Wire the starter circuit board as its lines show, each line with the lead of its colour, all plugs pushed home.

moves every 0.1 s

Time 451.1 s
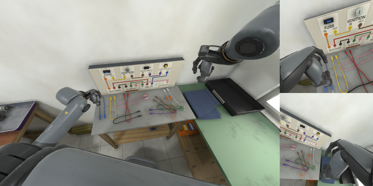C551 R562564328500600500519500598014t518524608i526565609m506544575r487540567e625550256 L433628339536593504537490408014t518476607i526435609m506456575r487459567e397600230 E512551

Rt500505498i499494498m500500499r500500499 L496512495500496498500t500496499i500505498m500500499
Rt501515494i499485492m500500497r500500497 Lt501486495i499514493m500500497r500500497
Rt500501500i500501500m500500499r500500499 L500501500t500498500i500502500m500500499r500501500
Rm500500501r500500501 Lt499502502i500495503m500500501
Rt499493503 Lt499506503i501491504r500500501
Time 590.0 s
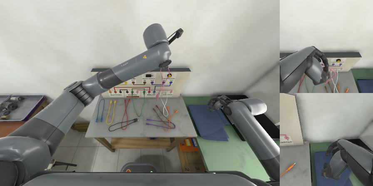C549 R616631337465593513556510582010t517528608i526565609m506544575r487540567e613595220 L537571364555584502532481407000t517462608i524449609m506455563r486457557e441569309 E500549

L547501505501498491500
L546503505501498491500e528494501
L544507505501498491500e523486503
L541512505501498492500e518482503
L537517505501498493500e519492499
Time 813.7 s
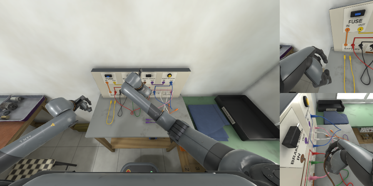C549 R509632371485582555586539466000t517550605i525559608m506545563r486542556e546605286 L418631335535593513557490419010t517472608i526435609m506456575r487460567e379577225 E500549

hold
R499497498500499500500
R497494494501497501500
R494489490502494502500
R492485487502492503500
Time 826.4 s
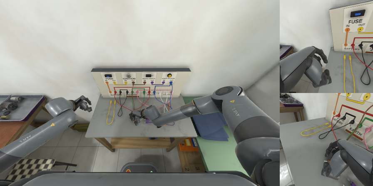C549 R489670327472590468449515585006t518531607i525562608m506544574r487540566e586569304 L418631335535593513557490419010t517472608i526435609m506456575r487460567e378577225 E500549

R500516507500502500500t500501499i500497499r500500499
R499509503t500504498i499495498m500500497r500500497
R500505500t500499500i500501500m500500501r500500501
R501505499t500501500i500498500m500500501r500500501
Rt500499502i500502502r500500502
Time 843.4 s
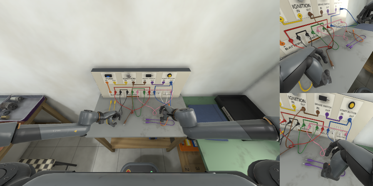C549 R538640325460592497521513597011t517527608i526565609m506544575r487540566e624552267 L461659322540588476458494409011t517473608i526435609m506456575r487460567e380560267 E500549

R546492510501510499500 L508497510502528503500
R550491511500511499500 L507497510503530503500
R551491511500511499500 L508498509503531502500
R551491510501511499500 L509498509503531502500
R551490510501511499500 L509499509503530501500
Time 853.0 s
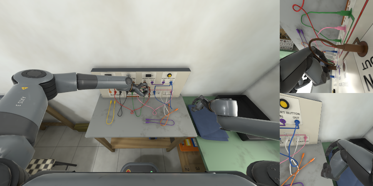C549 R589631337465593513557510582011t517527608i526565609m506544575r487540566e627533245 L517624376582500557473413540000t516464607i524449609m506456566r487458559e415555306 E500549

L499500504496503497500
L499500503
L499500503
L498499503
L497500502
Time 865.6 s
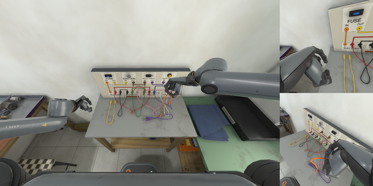C549 R540595331474593476464513592000t519539606i525553607m506545563r486543556e622521257 L419631335535593513557490418011t517473608i526435609m506456575r487460567e376532248 E500549

hold
hold
R495502499499503502500
R488504499497505505500
R480506498495508508500
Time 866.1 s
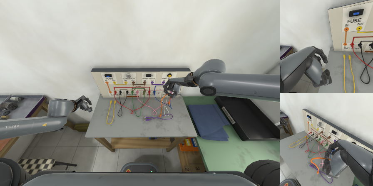C549 R538596331469592475467514593000t519539606i525553607m506545563r486543556e622521259 L419631335535593513557490418011t517473608i526435609m506456575r487460567e376532248 E500549

R473508499494512510500
R466512498493514512500
R461515497494515513500
R459519496495515512500
R459522495497513509500
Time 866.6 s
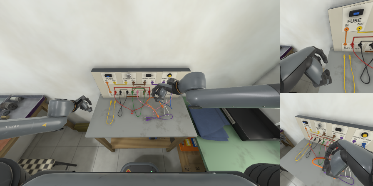C549 R518603330445580476488521597000t519539606i525553607m506545563r486543556e619526272 L419631335535593513557490418011t517473608i526435609m506456575r487460567e376532248 E500549

R462525494499511505500e490531534
R464528493500509502500
R464528491501508499500
R464528488502509497500
R465527486502509495500
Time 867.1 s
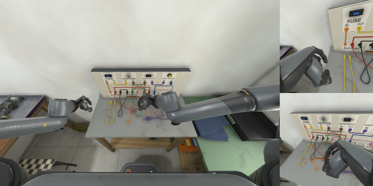C549 R497618325440579486505521598000t519539606i525553607m506545563r486543556e609546291 L419631335535593513557490418011t517473608i526435609m506456575r487460567e376532248 E500549

R466527484502508494500e460531534 L500500500
R466527483501508493500e453528532
R466528483501508493500e450530527
R466529484501507493500e448531521
R468530487501506493500e452536511
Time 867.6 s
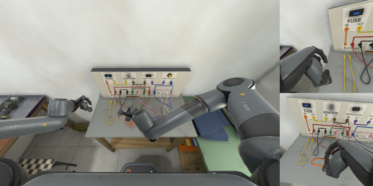C549 R479633317449586496522517596000t519539606i525553607m506545563r486543556e583562306 L419631335535593513557490418011t517473608i526435609m506456575r487460567e376532247 E500549

R468532489500505493500e454541502
R469533491500504493500
R470534494501503494500
R471535496501502494500
R472536496500502495500
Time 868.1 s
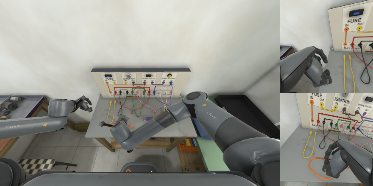C549 R462653313461592500531513594000t519539606i525553607m506545563r486543556e558581305 L419631335535593513557490418011t517473608i526435609m506456575r487460567e376532248 E500549

R474536497500502497500e469529483
R479533498
R484528499500500500500e483521483
R489521500e489518485
R493514500e494513489
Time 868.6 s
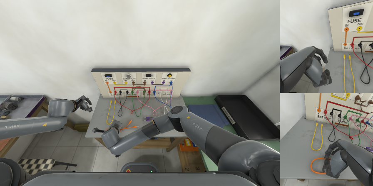C549 R451670312464593501533512594000t519539606i525553607m506545563r486543556e545594296 L419631335535593513557490418011t517473608i526435609m506456575r487460567e376532248 E500549

R497507500e497507494
hold
hold
hold
hold
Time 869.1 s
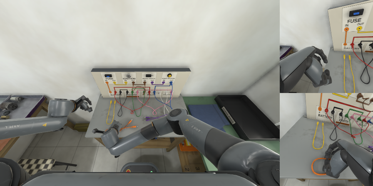C549 R450671312464593501533512594000t519539606i525553607m506545563r486543556e545595295 L419631335535593513557490418011t517473608i526435609m506456575r487460567e376532248 E500549

hold
Rt500503499i500498499m500500501r500500501
Rt499497500i500503500m500499505r500499505
Rt499491501i501510501m500499509
Rt499489501i501511501m500501507r500497507
Rt500491501i501509501m500500506r500498507
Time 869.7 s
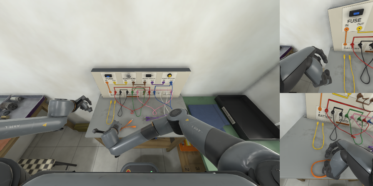C549 R450671312464593501533512594004t518532607i525561608m506544571r487541562e545595295 L419631335535593513557490418011t517473608i526435609m506456575r487460567e376532248 E500549

Rm500500504r500499505
hold
hold
hold
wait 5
R500497500
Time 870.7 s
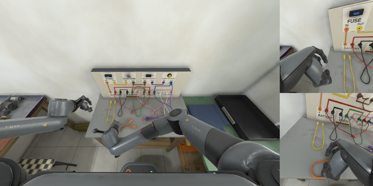C549 R450671312464593501533512594011t518527607i526566609m506544575r487540567e545595295 L419631335535593513557490418011t517473608i526435609m506456575r487460567e376532248 E500549

R500493500
R501488501
R501482500
R507477501
R517473503500501499500e519489511
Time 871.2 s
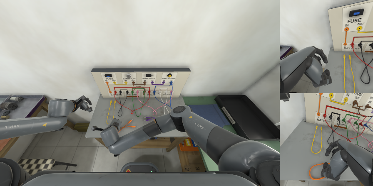C549 R453662313464593501533512594011t518527607i526566609m506544575r487540567e548593297 L419631335535593513557490418011t517473608i526435609m506456575r487460567e376532248 E500549

R529475505500502499500e529487512
R541481507500503500500e539489509
R548487508500503500500e546489505
R550489508500503500500e547488501
R550491508500503500500e547486498 L504501498
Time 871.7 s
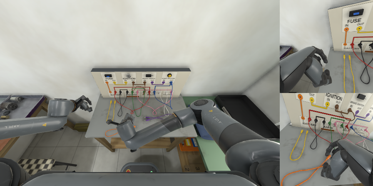C549 R476652317464593503538512592011t518527607i526566609m506544575r487540567e569586301 L419631335535593513557490418011t517473608i526435609m506456575r487460567e376532247 E500549

R549492508500502500500e546484495 L511505496500501500500
R549491508500502500500e546482491 L521509493500502500500
R550491508500503500500e545480488 L529511490500503500500
R550491508500503500500e543479485 L536514488501504500500
R549491509500503500500e541477482 L542517486501505500500
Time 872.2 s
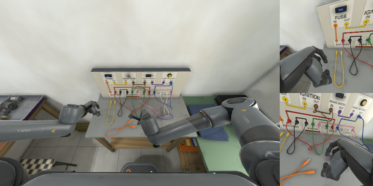C549 R504647322463593505542512590011t518527607i526566609m506544575r487540567e595576295 L434637330535593512552491415011t517473608i526435609m506456575r487460567e377535255 E500549

R549491509500503499500e539475479 L544517485500505500500
R550491509501503499500e537473476 L546518485500505500500
R549491508501503500500e536472472 L545518485500505500500
R549490508500503500500e532472469 L545517484500505500500e509533527
R550491508500503500500e528470468 L546517484501505499500
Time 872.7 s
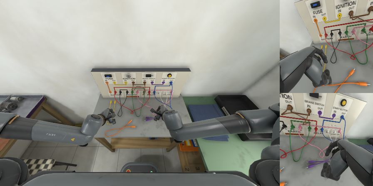C549 R531642327464593508547511587011t518527607i526566609m506544575r487540567e615561281 L459647322536593508544491411011t517473608i526435609m506456575r487460567e381549272 E500549

R549491508500503500500 L545518485501505499500
R549490508500503500500 L545518486500506500500
R549491508500502500500 L545519485500505500500
R550491508500503500500 L540520486500504500500e523538515
R550490509500503500500 L531522489500504500500e521535508
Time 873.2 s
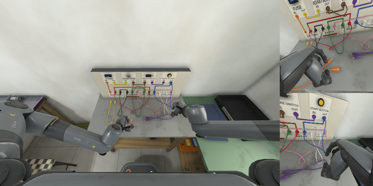C549 R559637331464593510552511585011t518527607i526566609m506544575r487540567e625545262 L483658314537593505535491407011t517473608i526435609m506456575r487460567e393569285 E500549

R549490509501503500500 L520522493
R548490508501503499500 L509520496
R546491507500503499500 L502513499
R540493507500502500500 L500506500
R532494506500502500500
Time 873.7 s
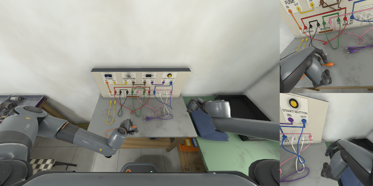C549 R584632336465593512556510582011t518527607i526566609m506544575r487540567e627535248 L487666313537593505534491406011t517473608i526435609m506456575r487460567e399578286 E500549

R523495504
R514497502
R506499501
hold
hold
hold
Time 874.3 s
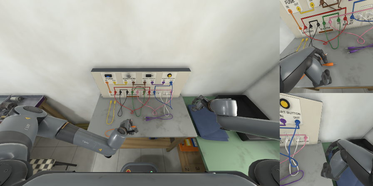C549 R589631337465593512556510582011t518527607i526566609m506544575r487540567e627533246 L487666313537593505534491406011t517473608i526435609m506456575r487460567e398578286 E500549

L498502503501503500500t500496500i500504500
L496507508501505500500t500498499i500502499m500500499
L494514513500508500500i500501500m500499500
L493519515500510500500t500501499i500501500m500499500e500495503
L495517510t500499499i500503499m500500499r500500499e501498503
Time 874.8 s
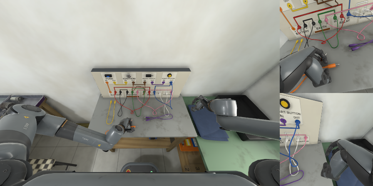C549 R589631337465593512556510582011t518527607i526566609m506544575r487540567e627533246 L484672318537593501522492403008t517471607i525437609m506456575r487460567e398576286 E500549

L498510504500502499500t500498501i500502501m500501500r500501500
L499506500t500499500i500501500r500500499
L500506499t500496499i500503499m500500498r500500498
Lt500495499i499505498m500500497r500500497
Lm500500497r500500497
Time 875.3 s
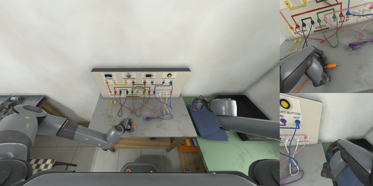C549 R589631337465593513556510582011t518527607i526566609m506544575r487540567e627533246 L484674319538592501521492403001t518467605i525443606m506456572r487460564e398577287 E500549

Lt500496500m500500497r500500497
Lm500500497r500500497
Lt499501502i500498502m500500497r500500497
Lt499502502i500497502m500500497r500499498
Lm500500501r500499501
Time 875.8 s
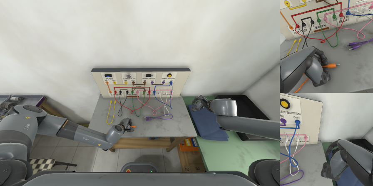C549 R589631337465593513556510582011t518527607i526566609m506544575r487540567e627533246 L484674319538592501521492403000t518466605i525444606m506456568r487459560e398577287 E500549

Lr500500503
Lm500500503r500500504
hold
Li500498502m500500502r500500502
hold
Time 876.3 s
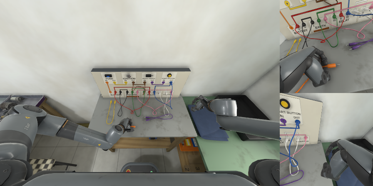C549 R589631337465593513556510582011t518527607i526566609m506544575r487540567e627533246 L484674319538592501521492403000t518466605i525444607m506456571r487459564e398577287 E500549

hold
hold
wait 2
L499503500t499500502i500499502m500500501
L498502499t500497501i500501501
Lt500494499i500504499m500500497r500500497
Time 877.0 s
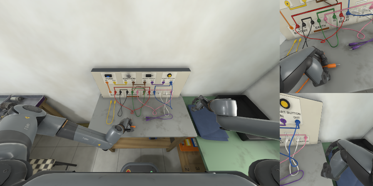C549 R589631337465593513556510582011t518527607i526566609m506544575r487540567e627533246 L484674319538592501521492403000t518465606i525444608m506456572r487459565e398577286 E500549

Lt500492498i499507497
hold
Lt500493498m500500497r500500497
Li500507497m500500497
Lm500500497r500500497
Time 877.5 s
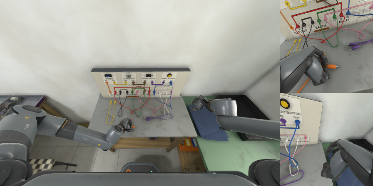C549 R589631337465593513556510582011t518527607i526566609m506544575r487540567e627533246 L484674319538592501521492403000t517462605i525445608m506456567r487459560e398577286 E500549

hold
Lm500500497r500499498
hold
hold
L499499499t501493498m500499499r500499499
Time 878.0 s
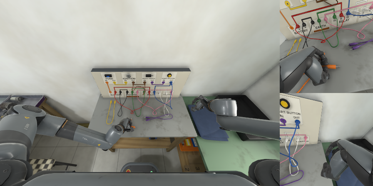C549 R589631337465593513556510582011t518527607i526566609m506544575r487540567e627533246 L484674319538592501521492403000t517462606i525446608m506456564r487458557e398577286 E500549

L499493499
L500485500t501494498r500499499
L499479502500498500500t501497499i500504498
L492475507500492499500t501498500e493484500
L485473514500485498500
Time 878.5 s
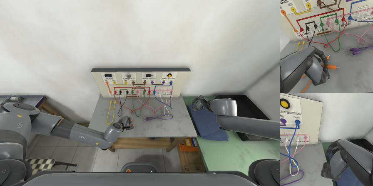C549 R589631337465593513556510582011t518527607i526566609m506544575r487540567e627533246 L482665320539592503526492404000t517462607i525445608m506455563r486457556e395572286 E500549

L477478522499477497500i500504498m500500501r500500501
L471485528499471496500t502496498i500505498e489504485
L469490530500468495500t502495497e490516479
L468492530501467495500t502494497i500506496r500500499e494523478
L469494530502468496500t502493497i500507496m500500499e499527480
